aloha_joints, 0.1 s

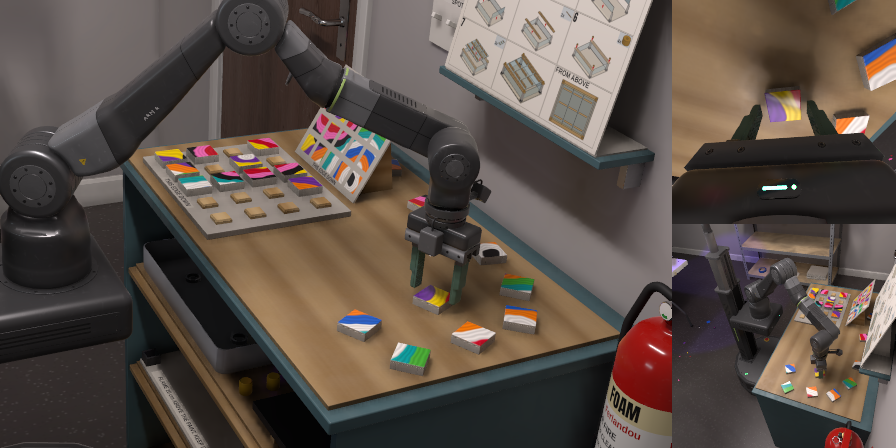R joints 29 55 56 0 69 -54, 590 -373 40, -1 0 -100, 41 -91 0, 64. Torso joints 405. Base. Camera -300 -1622 905, 44 78 -45, 89 -45 7
[0.511, 0.966, 0.972, -0.002, 1.207, -0.936, 0.58, 0.405, 0.000, 0.000, 0.000]

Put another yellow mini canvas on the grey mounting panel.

[0.513, 0.979, 0.988, 0.003, 1.170, -0.947, 0.36, 0.405, 0.000, 0.000, 0.000]
